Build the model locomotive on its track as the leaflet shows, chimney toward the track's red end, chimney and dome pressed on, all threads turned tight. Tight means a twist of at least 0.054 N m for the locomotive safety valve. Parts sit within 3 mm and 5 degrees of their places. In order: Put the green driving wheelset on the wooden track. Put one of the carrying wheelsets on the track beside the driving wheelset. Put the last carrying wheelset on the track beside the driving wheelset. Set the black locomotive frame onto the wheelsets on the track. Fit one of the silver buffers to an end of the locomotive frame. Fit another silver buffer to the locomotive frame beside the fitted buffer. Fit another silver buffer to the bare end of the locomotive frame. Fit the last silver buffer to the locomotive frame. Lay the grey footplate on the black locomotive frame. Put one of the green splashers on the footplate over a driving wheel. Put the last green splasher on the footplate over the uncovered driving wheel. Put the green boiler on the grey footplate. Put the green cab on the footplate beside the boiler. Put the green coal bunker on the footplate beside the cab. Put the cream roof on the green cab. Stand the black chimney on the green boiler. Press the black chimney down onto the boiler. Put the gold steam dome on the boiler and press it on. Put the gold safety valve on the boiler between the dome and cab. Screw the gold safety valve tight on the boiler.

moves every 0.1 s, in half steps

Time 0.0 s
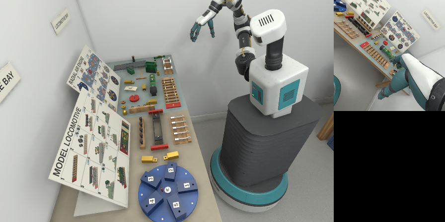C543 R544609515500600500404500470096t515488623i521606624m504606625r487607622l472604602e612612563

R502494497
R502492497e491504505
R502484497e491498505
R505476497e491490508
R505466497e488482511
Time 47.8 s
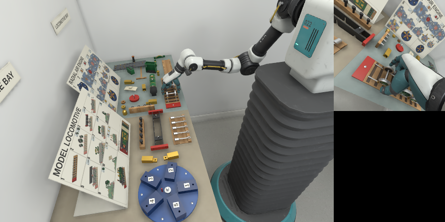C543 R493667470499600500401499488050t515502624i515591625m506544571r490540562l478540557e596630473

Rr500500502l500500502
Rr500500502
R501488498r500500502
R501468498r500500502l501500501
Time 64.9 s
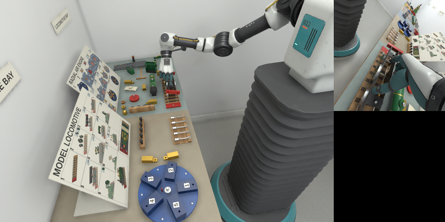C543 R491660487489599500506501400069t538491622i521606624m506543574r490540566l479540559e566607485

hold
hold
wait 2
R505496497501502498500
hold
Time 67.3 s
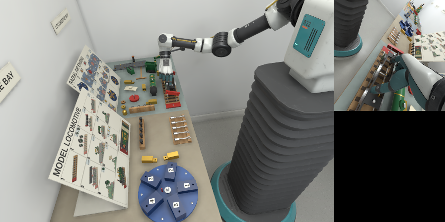C543 R491661487492600502508503400068t541491621i520606624m506543574r490540566l479540559e563606483

R505496497503500500500
hold
R505496497503498500500
hold
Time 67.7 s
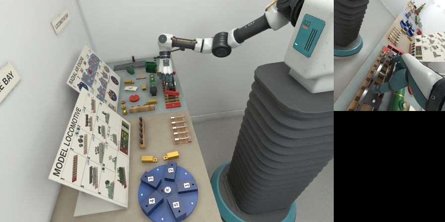C543 R490661487491600503509504401068t541491621i519606624m506543574r490540566l479540559e563607483

hold
hold
Rt473506504i496494502
Ri496488501
Ri497488501
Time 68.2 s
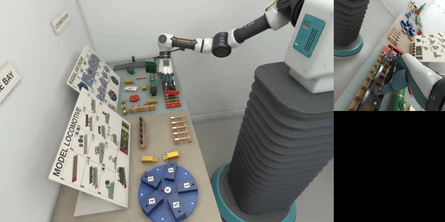C543 R491661487492600503509504401062t523494624i516600626m506543574r490540566l479540559e563607482

R504500498i499497499
Rt499502500i500498500
Rt500502499i500499500
Rt500503499
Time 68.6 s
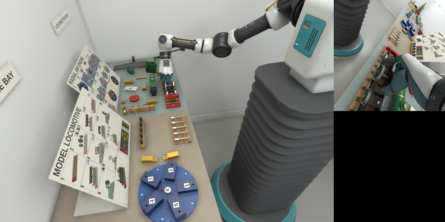C543 R491661487492600504509504401054t515499625i515593625m506543574r490540566l479540559e563607482

Rt500499500i500499500
Rt501521501i501478500m500500499r500500498l500500499
R504496498t500501500i500499500m500500501r500500501l500499500
Ri500504499r500500501
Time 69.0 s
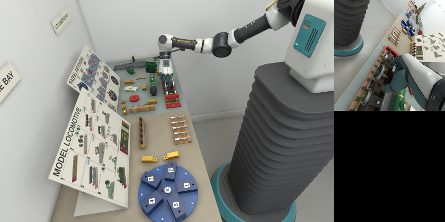C543 R491661487492600504509504401036t516510625i515580626m506543574r490540565l479539559e563607482

R504496498m500500501r500500501l500500501
R504496498
R507496498t500499500i500501500
hold
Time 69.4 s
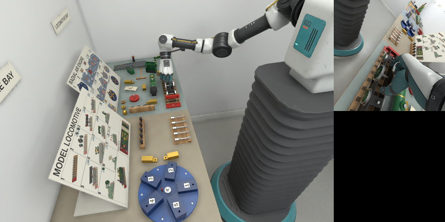C543 R491661487492600504509505401052t515501624i515592625m506543575r490540566l479539560e564607483

hold
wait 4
Rt500507500i500492500
Rt500512500i500487500
Rt500512500i500487500
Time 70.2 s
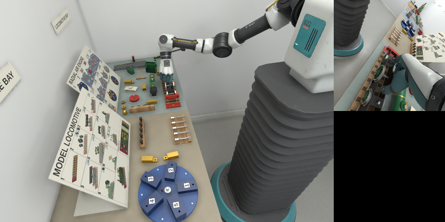C543 R491661487492600504509505401042t515507624i515585625m506543575r490540566l479539560e564607483

Rt500511500i500487500
Rt500510500i500488500
Rt500509500i500488500
Rt500509500i500495500
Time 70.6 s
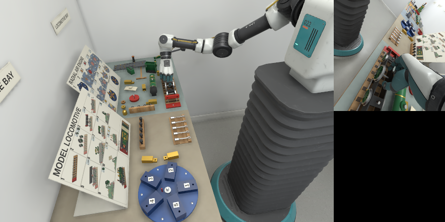C543 R491661487492600504509505401022t515519625i515570625m506543574r490540566l479539560e564607483

Rt500509500i500495500
Rt501506499i501493499m500500499r500500499l500500499
Rt502521493i504475492m500500497r500500497l500500498
Rt501509498i501492498m500500499r500500499l500500499
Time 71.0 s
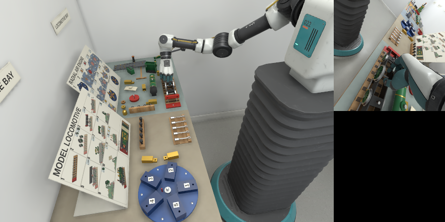C543 R491661487492600504509504401005t516531623i517559624m506543573r490540565l478539559e564607483

Rt502521493i503483493m500500498r500501498l501500498
R501490498t499490503i497514504m500500502r500500502l501500501
R502472497i497513504
R502454497
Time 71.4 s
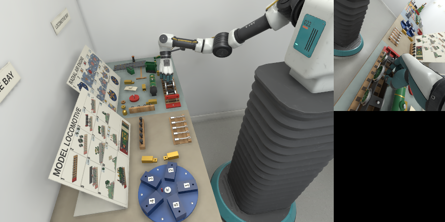C543 R491659487492600504509505401003t516534623i516560624m506543574r490540565l479539559e564607483

R504452495500502500500
R501462493498506499500
R496472489497512500500
R491478483496518502500
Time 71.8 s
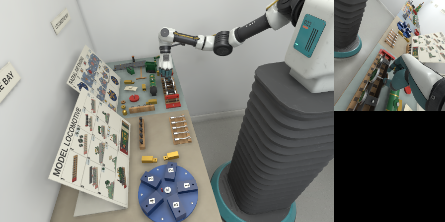C543 R491652486492600503505504400011t515528624i515565625m506543574r490540566l479539559e565606486

R487486474493528502500
R484490469492534504500
R483494466492538504500
R483494466492540504500
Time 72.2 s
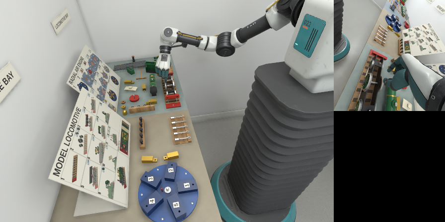C543 R487650481491600500483499401011t515528624i515565625m506543574r490540566l479539559e570609487

R481496467490540503500
R481496467489540504500
R482498465492538504500
R482498465492538504500
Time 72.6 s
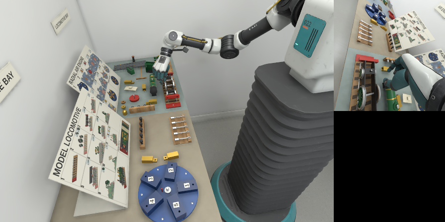C543 R483650474489599497457492410011t515528624i515565625m506543574r490540566l479539559e574613487

R480496464492538504500
R481496467492540504500
R480496464492540504500
R482498465492540504500
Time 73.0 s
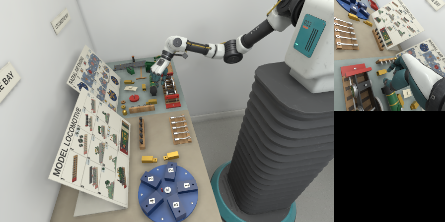C543 R479650467485599494434486426011t515528624i515565625m506543574r490540566l479539559e578618482

R482498465492540504500
R482498465492538504500
R480496464492538504500
R482498465492540504500
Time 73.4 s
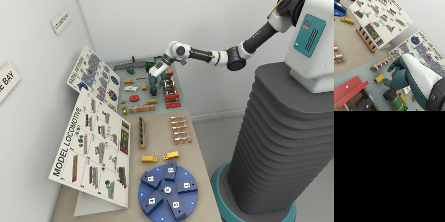C543 R474650460482598493417481448011t515528624i515565625m506543574r490540566l479539559e580624473

R482498465492540504500
R481500467492538504500
R481508467492536504500
R484520469493534502500
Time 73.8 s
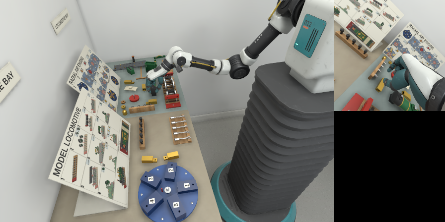C543 R470651454477597492407476473011t515528624i515565625m506543574r490540566l479539559e580628461

R487536474494528501500
R491544483496520502500
R496544489499512502500
R501534496
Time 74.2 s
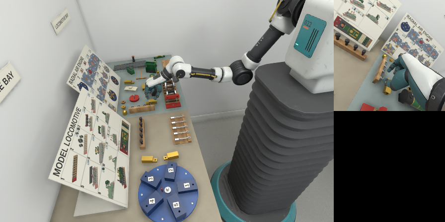C543 R468660450476597492404475489011t515528624i515565625m506543574r490540566l479539559e581630452

R502518497
hold
hold
hold
hold
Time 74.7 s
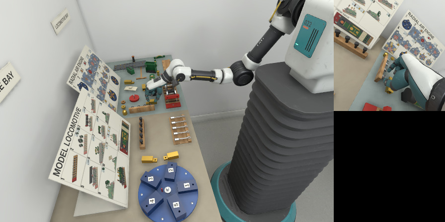C543 R468662450476597493404475489011t515528624i515565625m506543574r490540566l479539559e582631451

R496516499499500502500
R490534500
R488538498
R491528498
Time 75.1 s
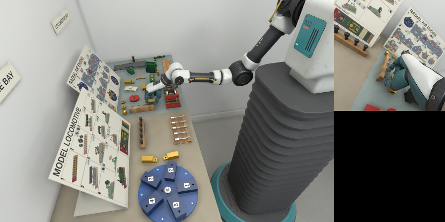C543 R466668450475597492404474489011t515528624i515565625m506543574r490540566l479539559e580630451

R497516498
hold
hold
hold
Rt500504501i501495500
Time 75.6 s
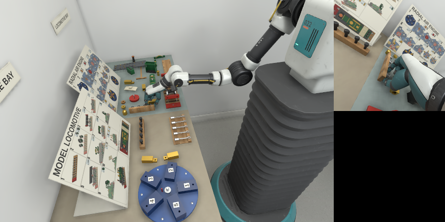C543 R465670450475597492404474489011t515528624i515565625m506543574r490540566l479539559e580630450

hold
Rt499504500i500495500
R501496498t499505500i500495500
Rt499505500i500495500
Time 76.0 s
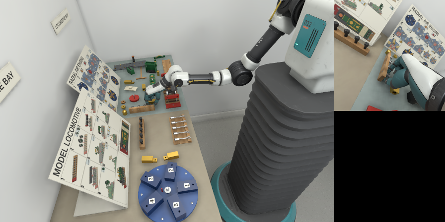C543 R465671450475597492404474489004t515532624i516559626m506543574r490540566l479539559e580630450

Rt500505500i501494500
Rt501503499i501496499
Rt501508497i502491496m500500498r500501498l500500498
Rt501514495i502486494m500500497r500500497
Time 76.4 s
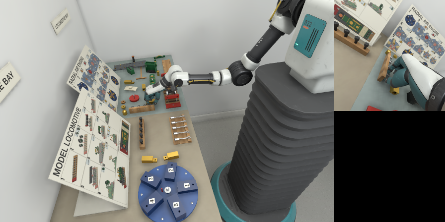C543 R465670450475597492404474489001t515534625i516557626m506543574r490540566l479539559e580630450

Rt501512496i502488495m500500497l501500497
Rt500506498i501493498m500500497r500500497
Rm500500497r500500497l501500498
Rm500500497l500500498
